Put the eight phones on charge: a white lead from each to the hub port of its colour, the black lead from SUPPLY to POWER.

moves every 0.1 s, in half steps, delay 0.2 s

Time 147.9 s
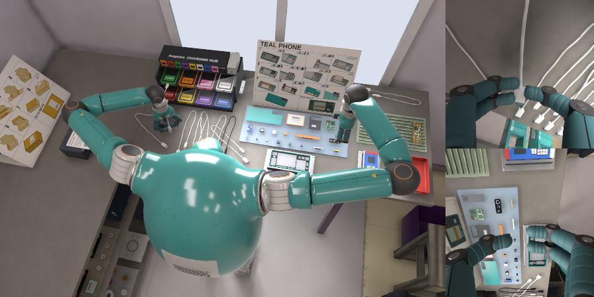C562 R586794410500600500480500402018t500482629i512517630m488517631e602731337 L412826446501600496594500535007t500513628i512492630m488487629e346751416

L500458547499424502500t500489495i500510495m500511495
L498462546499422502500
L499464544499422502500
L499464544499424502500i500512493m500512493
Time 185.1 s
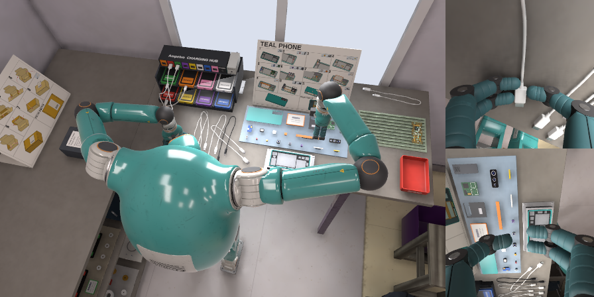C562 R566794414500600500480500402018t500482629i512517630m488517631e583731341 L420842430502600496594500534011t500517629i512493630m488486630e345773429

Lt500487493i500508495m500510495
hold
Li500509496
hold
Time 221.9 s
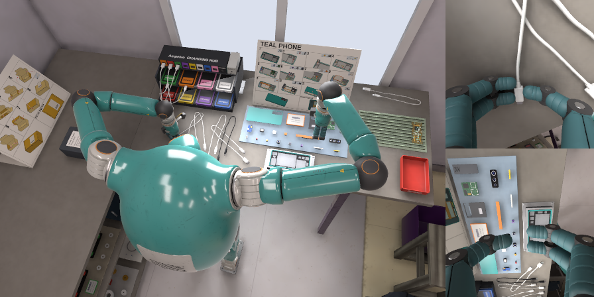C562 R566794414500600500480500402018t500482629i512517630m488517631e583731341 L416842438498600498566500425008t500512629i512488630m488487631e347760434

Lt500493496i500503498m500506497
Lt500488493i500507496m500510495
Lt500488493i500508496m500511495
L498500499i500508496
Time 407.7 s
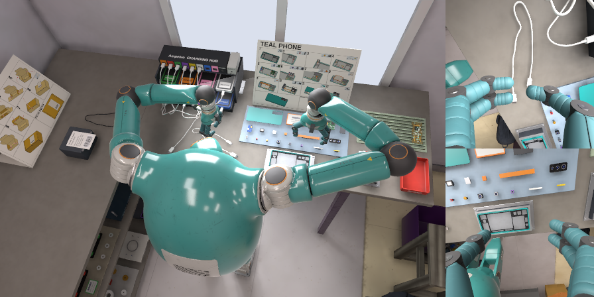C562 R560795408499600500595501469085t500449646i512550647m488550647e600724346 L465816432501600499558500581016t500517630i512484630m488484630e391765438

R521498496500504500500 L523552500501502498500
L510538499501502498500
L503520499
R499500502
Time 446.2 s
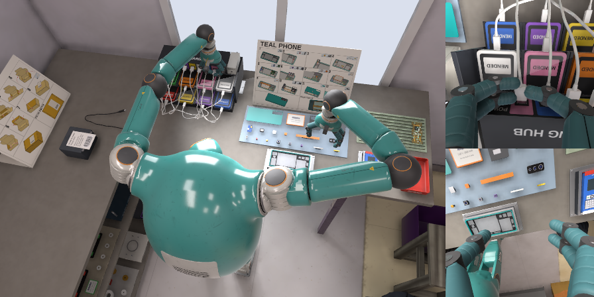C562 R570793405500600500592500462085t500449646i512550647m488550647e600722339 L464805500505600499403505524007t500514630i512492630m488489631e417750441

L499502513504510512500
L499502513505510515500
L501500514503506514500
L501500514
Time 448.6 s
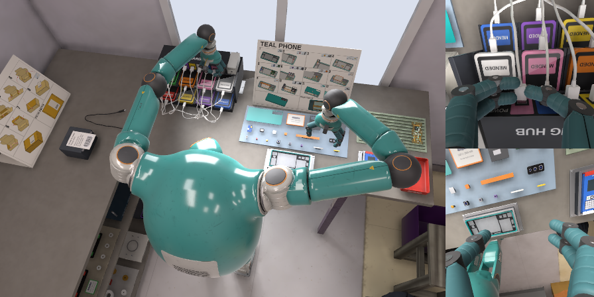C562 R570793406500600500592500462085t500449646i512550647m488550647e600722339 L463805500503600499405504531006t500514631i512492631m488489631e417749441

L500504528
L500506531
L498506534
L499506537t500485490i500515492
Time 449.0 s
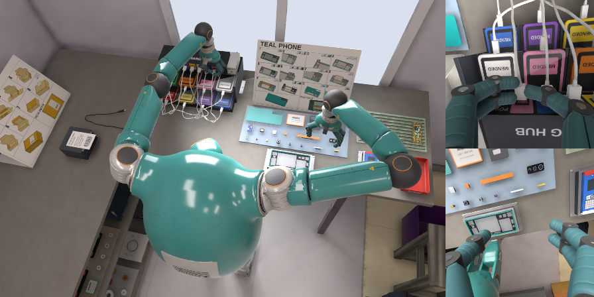C562 R570793405500600500592500462085t500449646i512550647m488550647e600722340 L463805500507600494406509532007t500514631i512492632m488489631e421749440

L503508511500500500500
L501508510500500500500
hold
hold
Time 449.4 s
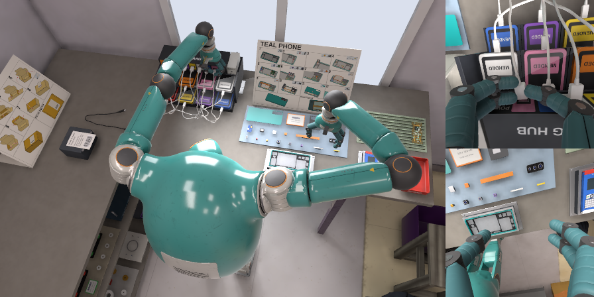C562 R570793405500600500592500462085t500449646i512550647m488550647e600722339 L464805500507600494406508532007t500514631i512491632m488490631e423749440

hold
L496504495
L492500474
L488496446498508499500
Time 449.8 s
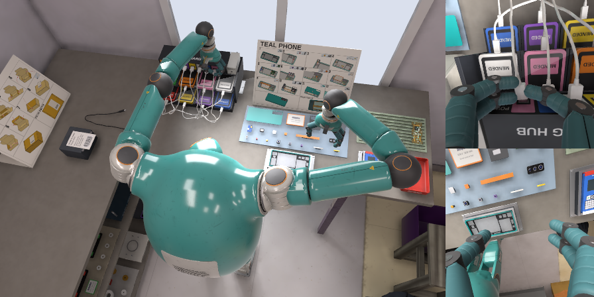C562 R570793406500600500592500462085t500449646i512550647m488550647e600722340 L464805500507600493406508532007t500514631i512491632m488490631e423748440

L485488428498514499500m500512492
L481484414498526499500t500489493i500511493m500510493
L480484402500544500500t500487492i500512492m500511492
L482490394500558500500t500486492i500513492m500513492
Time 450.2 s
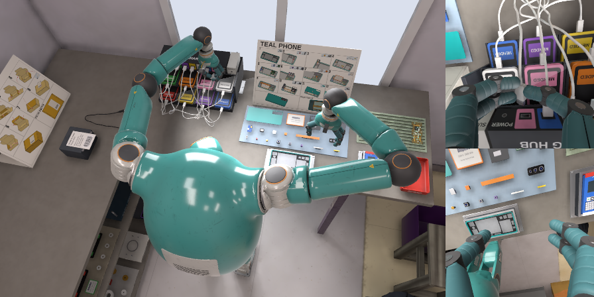C562 R570793407500600500592500462085t500449646i512550647m488550647e600722340 L461804491506600494407508537005t500513630i512493632m488489632e405751442

L491498390500568500500t500485491i500514491
L506510396502574501500m500513491
L520522407502574501500
L529532417502574501500t500486491
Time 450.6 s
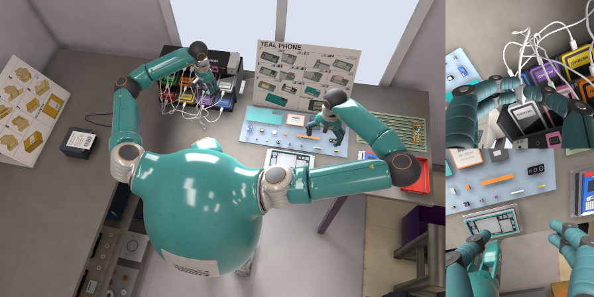C562 R570793406500600500592500462085t500449646i512550647m488550647e600722339 L458801468503600493430507571006t500513630i512492633m488488633e389752440

L532538419501574498500
L535540423501572498500
L535542426501574498500
L538546429502574497500
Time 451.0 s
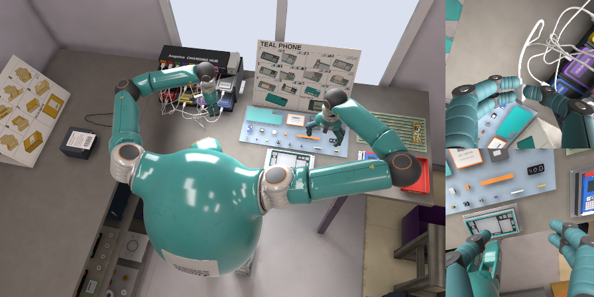C562 R570794406500600500592500462085t500449646i512550647m488550647e600722339 L463808449500600495478504598006t500513630i512492633m488488633e390756440

L538556429502572497500
L537564434502570497500
L538572436502570497500
L534574443502562497500
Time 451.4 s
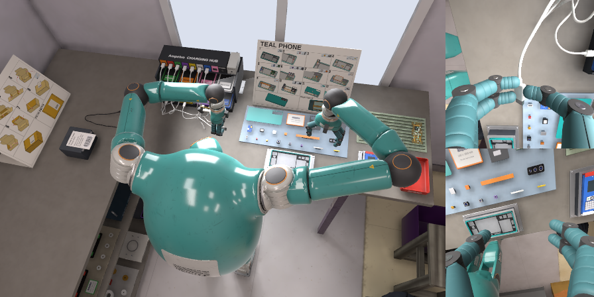C562 R570794406500600500592500462085t500449646i512550647m488550647e600722339 L471819433499600498534502594006t500513630i512492633m488488633e398762440

L527570455501548498500
L519560472499534497500
L508548486499522497500
L500532496501512498500
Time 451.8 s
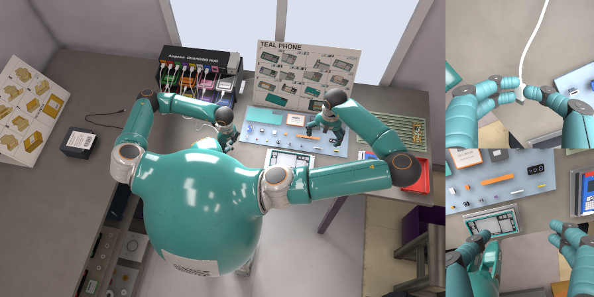C562 R570794406500600500592500462085t500449646i512550647m488550647e600722340 L479834421500600500572500569006t500513630i512492633m488488633e406771438

L500514500
hold
hold
hold
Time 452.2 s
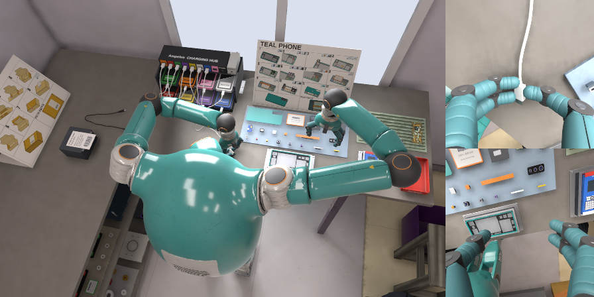C562 R570793406500600500592500462085t500449646i512550647m488550647e600722340 L480840419501600500580499560006t500513629i512492632m488488632e408773436

L502500501500500500500
hold
hold
L499502502
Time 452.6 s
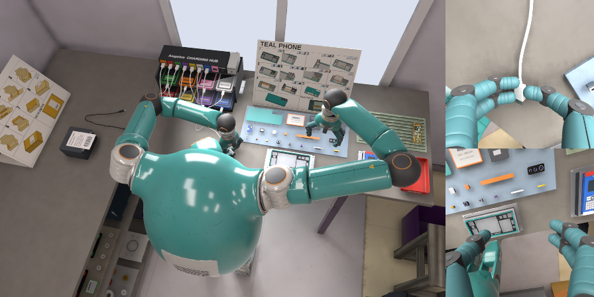C562 R570794406500600500592500462085t500449646i512550647m488550647e600722340 L480840419501600500580499560006t500513629i512492632m488488632e408773437

L500500500500500500500
hold
hold
hold
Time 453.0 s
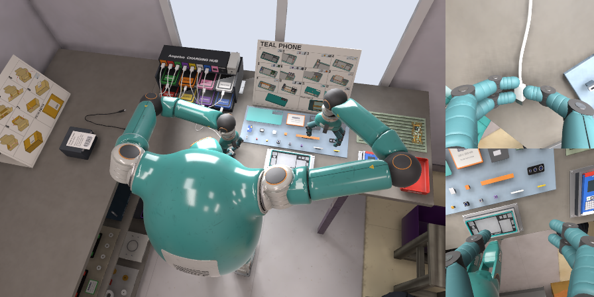C562 R570793406500600500592500462085t500449646i512550647m488550647e600722339 L480840419501600501580499560006t500513629i512492632m488488632e408773437

hold
Lt500487492i500513492m500513492
Lt500494496i500504495m500506495
Lt500503500i500494498m500497498
Lt500507501i500489498m500494498
Lt500508501i500489499m500493498
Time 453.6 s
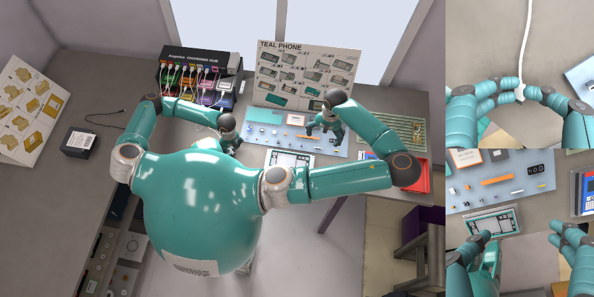C562 R570793406500600500592500462085t500449646i512550647m488550647e600722339 L480840419501600500580499560006t500513629i512492632m488488632e408773437

hold
Lt500502500i500497500m500498500
hold
hold
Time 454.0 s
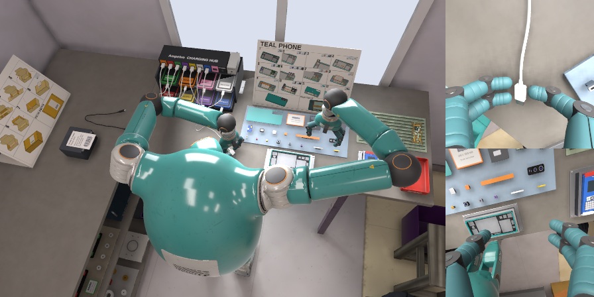C562 R570793406500600500592500462085t500449646i512550647m488550647e600722339 L480840419501600500580499560021t500520630i512481630m488481630e408773437

hold
L500504500500496500500
L497510501498490499500
L497514501495482497500
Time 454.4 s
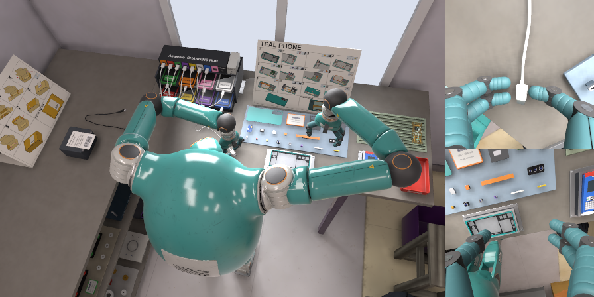C562 R570794406500600500592500462085t500449646i512550647m488550647e600722339 L480840419501600500580499560022t500520629i512481630m488481630e408773437

L499510502495476497500
L499506502497476498500
L499504502498482499500i500500501
L499504502498488499500
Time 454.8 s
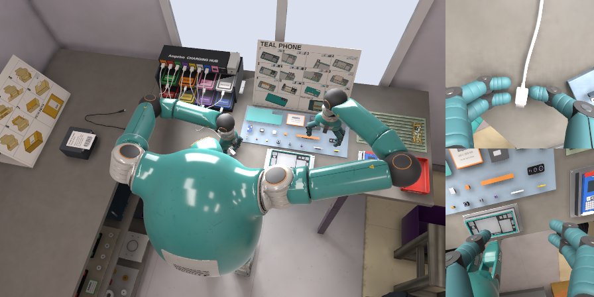C562 R570793406500600500592500462085t500449646i512550647m488550647e600722339 L480842420502600498572500569022t500520629i512481630m488481630e406776436

hold
Li500500502
Lt500501501
hold
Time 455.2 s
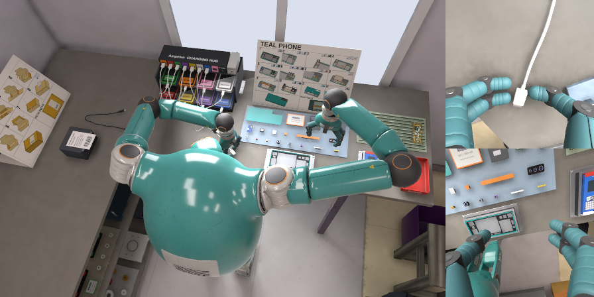C562 R570794406500600500592500462085t500449646i512550647m488550647e600722340 L480842420503600497565500576021t500520629i512482629m488481630e405777435

L500504500501506498500t500499500i500500501m500501500
L503502499502516497500t500497499i500502500m500503499
L504500500504522498500t500494498i500504499m500505499
L506500501505524496500t500500501i500500501m500500501
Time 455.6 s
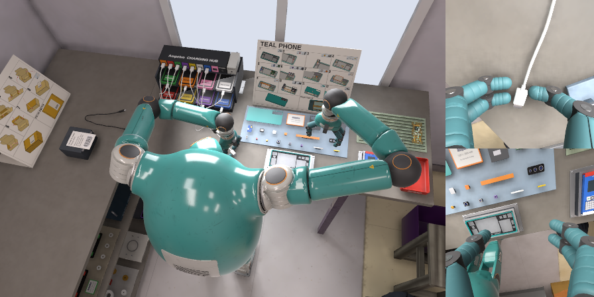C562 R570794406500600500592500462085t500449646i512550647m488550647e600722340 L480842420504600497566499575021t500520629i512482630m488481630e405777435

L505500499504520498500m500499501
L503502499503512499500m500498501
hold
L500502500i500498502
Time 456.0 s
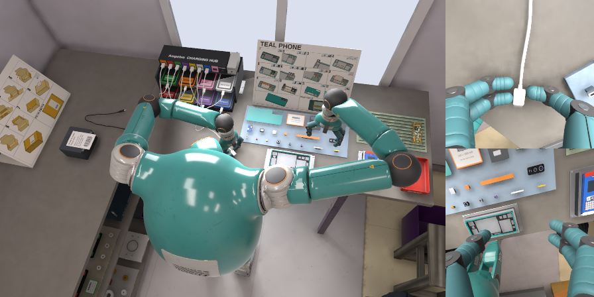C562 R570794406500600500592500462085t500449646i512550647m488550647e600722340 L481842420505600500577496563017t500518629i512484630m488483630e405775436

L500500500
Lm500499500
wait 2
Li500498502
hold
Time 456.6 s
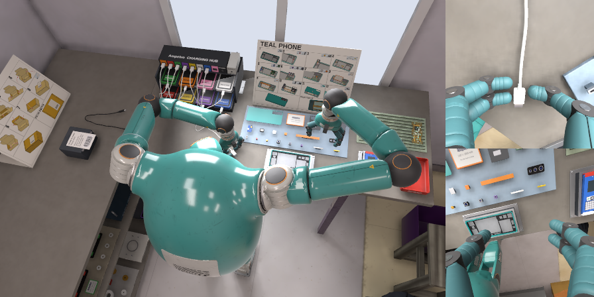C562 R570794406500600500592500462085t500449646i512550647m488550647e600722340 L481842420505600500579496562019t500519630i512483631m488482631e406775436

L501500498
L502498497i500497501
L502500497i500497501
L501502498
hold
L500504500
Li500499501
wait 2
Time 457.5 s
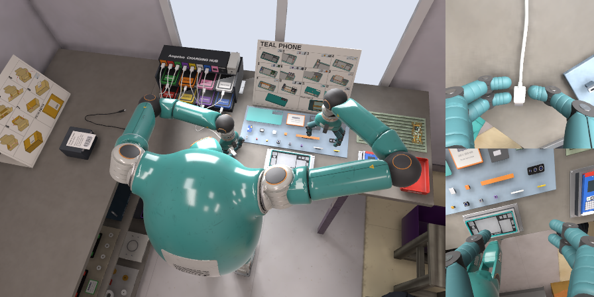C562 R570793406500600500592500462085t500449646i512550647m488550647e600722339 L481842419505600500578496562020t500519630i512481630m488482631e406775436

L500504500t500495500i500504501m500505500
Li500505500
L500504500m500505500
Lt500496499i500505500m500505500
Lt500502500i500504501m500499500
Li500504501m500499500
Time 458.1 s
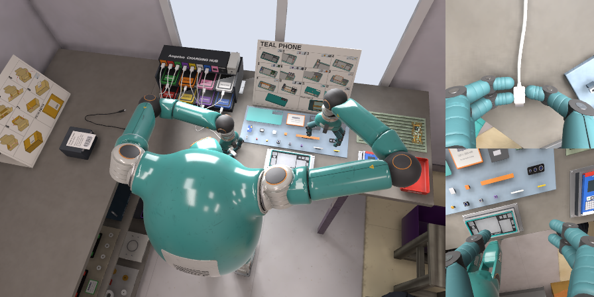C562 R570794406500600500592500462085t500449646i512550647m488550647e600722340 L481842419505600500578496562013t500515630i512485630m488486631e406775436

Li500504501
Li500504501
Li500504501
Li500504501
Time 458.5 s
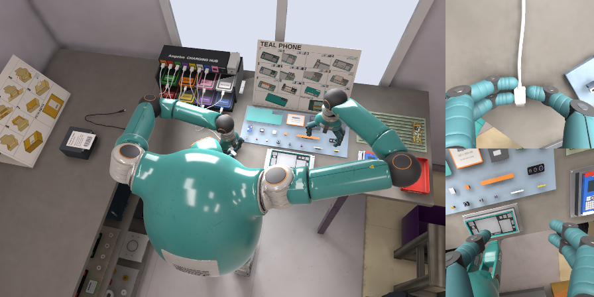C562 R570794406500600500592500462085t500449646i512550647m488550647e600722340 L481842419505600500578496562012t500517630i512490630m488486631e406775436

L499492502t500496498i500501499m500502499
L499482502t500491495i500504497m500506497
L502476501t500487493i500507495m500510495
L500478500t500487493i500509495m500511495
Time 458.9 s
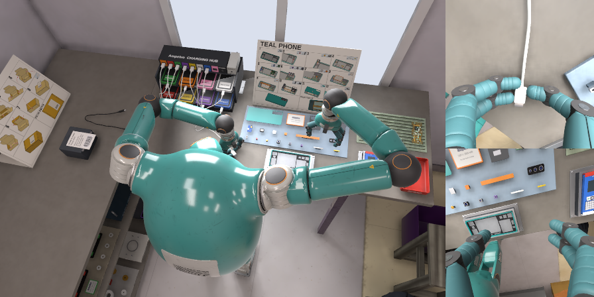C562 R570794406500600500592500462085t500449646i512550647m488550647e600722340 L481841419505600500578496562010t500517630i512493631m488485631e406775436

L500486500
R500500500
hold
Lt500490495
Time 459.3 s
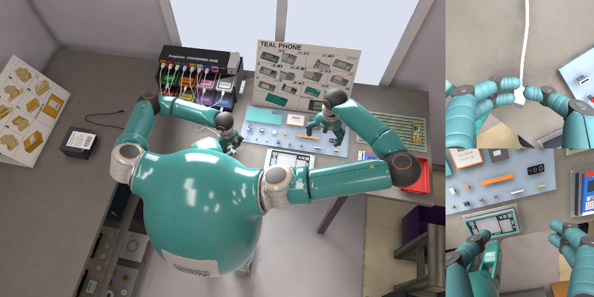C562 R570793406500600500592500462085t500449646i512550647m488550647e600722339 L481837419506600500578496562006t500513628i512493630m488487630e406773437

Li500510494
Lt500489494m500511494
hold
Lt500488493i500511493
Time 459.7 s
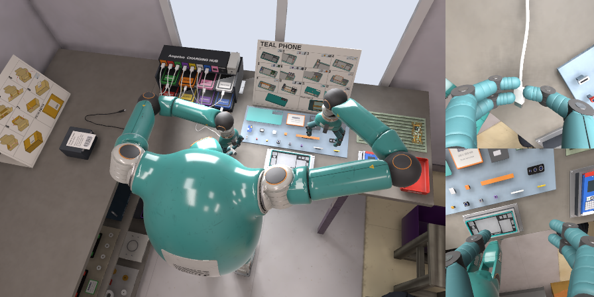C562 R570793406500600500592500462085t500449646i512550647m488550647e600722339 L481837419506600500578496562006t500513628i512492631m488487631e406773437

L500506500499500502500
L500516500498500503500
L500520500497500505500
L500520500497500505500
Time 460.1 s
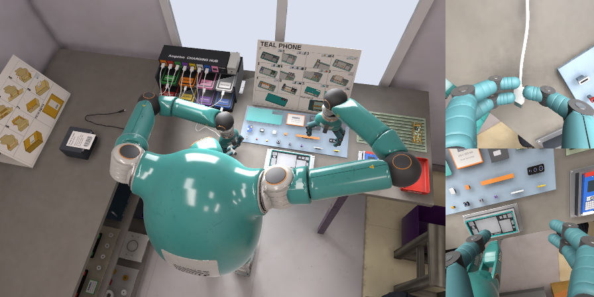C562 R570793406500600500592500462085t500449646i512550647m488550647e600722339 L481837419505600500579496562006t500512628i512492631m488487631e406773437

L500512500
hold
hold
L500506500t500489494
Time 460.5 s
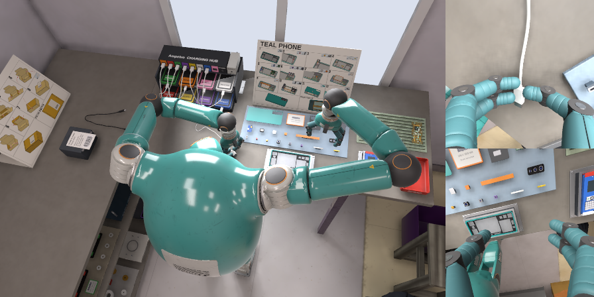C562 R570793406500600500592500462085t500449646i512550647m488550647e600722339 L481841419502600498579500562006t500512628i512492631m488487631e408774436

L500508500t500494497i500504496m500506496
Lt500503500i500494498m500498498
Lt500508502i500489500m500494500
L498510499502502501500t500509502i500488501m500493500
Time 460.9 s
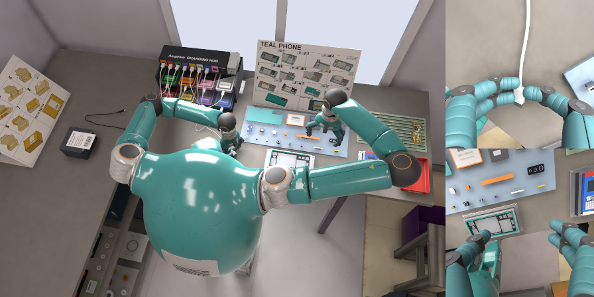C562 R570793406500600500592500462085t500449646i512550647m488550647e600722340 L481841419502600498579500562006t500513628i512492630m488487631e408774436

L499510497503504502500t500508502
Lt500504501i500496501
Li500497501
Lm500499501
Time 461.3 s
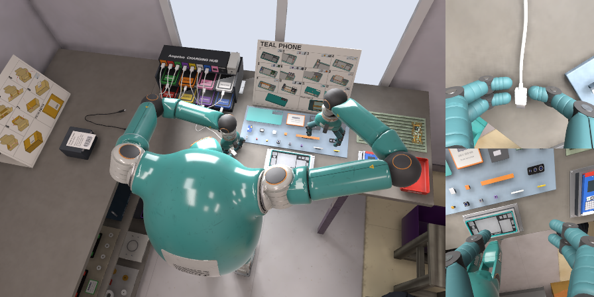C562 R570793406500600500592500462085t500449646i512550647m488550647e600722339 L481842419501600499580500560021t500520629i512482630m488481630e408775436

Li500497501
hold
hold
Li500498502
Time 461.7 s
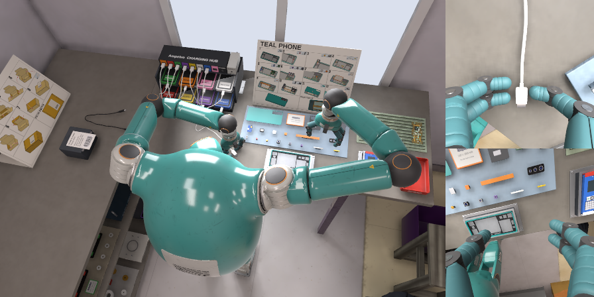C562 R570794406500600500592500462085t500449646i512550647m488550647e600722339 L481842419501600499580500560023t500521629i512481630m488480630e409775436

Li500498502
L502502501500496500500
L504500500500492500500
L504500500498492499500t500501501i500498502m500500501
L503502499t500500501
Lm500501499
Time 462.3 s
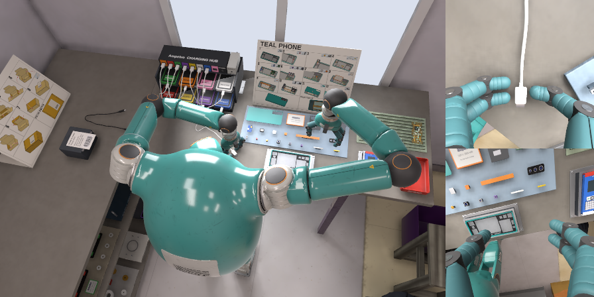C562 R570794406500600500592500462085t500449646i512550647m488550647e600722340 L482842419501600500578500563024t500521630i512480631m488480631e409775436

L501504498t500499500m500501499
L501504498500500500500i500499501
hold
L500504500
hold
Lt500498500i500501501m500501500
Lt500495499i500505500m500505500
L501506498t500495500
Li500505500m500505500
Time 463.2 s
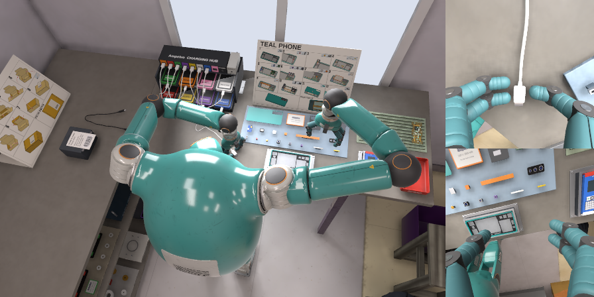C562 R570793406500600500592500462085t500449646i512550647m488550647e600722339 L482842419501600499577500564023t500521630i512480631m488481630e409775436

Lt500497500i500504500m500505500
Li500504500m500505500
Lt500503500i500504500m500499500
Li500504501
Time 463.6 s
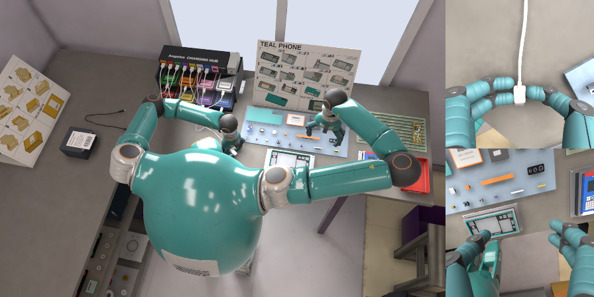C562 R570793406500600500592500462085t500449646i512550647m488550647e600722339 L482842419501600499577500564013t500516629i512485630m488486630e409775436

Li500504501
Li500504501
Li500504501
Li500504501
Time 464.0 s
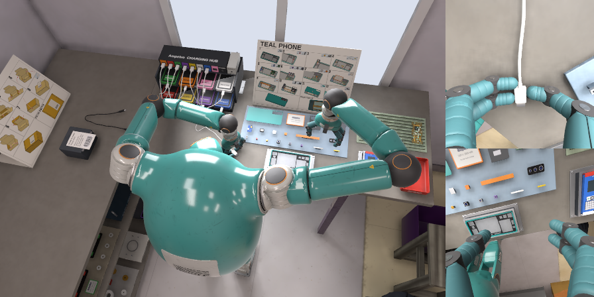C562 R570793406500600500592500462085t500449646i512550647m488550647e600722339 L482842419501600499577500564013t500518629i512490630m488486630e409775436

Li500504501
Lt500495499i500501499m500503499
Lt500490496i500504497m500507497
Lt500485493i500508495m500510495
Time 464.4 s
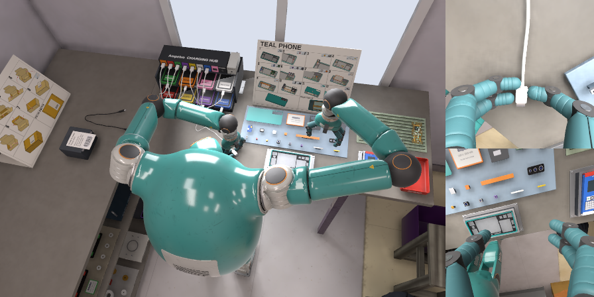C562 R570793406500600500592500462085t500449646i512550647m488550647e600722339 L482842419501600499577500564012t500518629i512494630m488485630e409775436

Lm500509496
Lm500509496
hold
Li500509496
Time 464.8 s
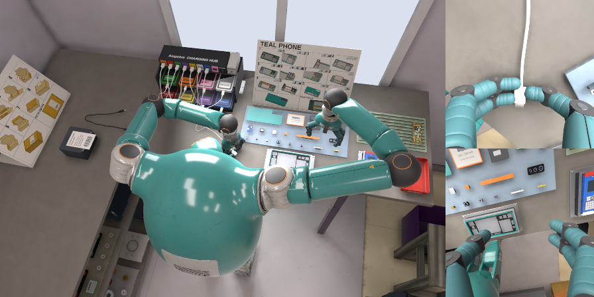C562 R570793406500600500592500462085t500449646i512550647m488550647e600722339 L482842419501600499577500564007t500514628i512493629m488487629e409775436

Lm500510496
hold
hold
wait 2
L499494502
